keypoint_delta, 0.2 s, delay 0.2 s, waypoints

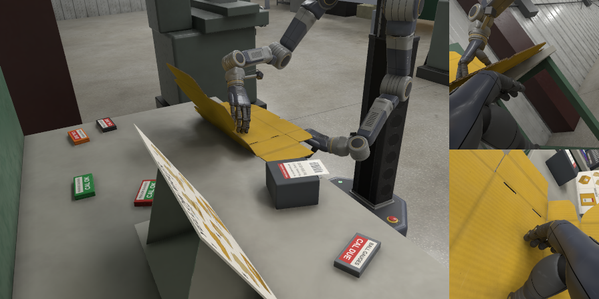R 20 565 1282, -20 98 -9, 32 -3 -95, 95, tips 14 -10 124, 21 102 125, 4 99 125, -12 102 122, -28 99 105. L 236 679 1294, -62 67 41, 56 74 -36, 93, tips 15 7 124, 21 -101 126, 4 -101 125, -13 -101 122, -28 -101 104. Base. Camera 1380, -3 46 89, 100 6 0

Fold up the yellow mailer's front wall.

R498517502507500487499500515t501505501i500497501m500501500l500502499 L487455505508502491504518489i500500500m500501500r500500500l500501500 B500500500
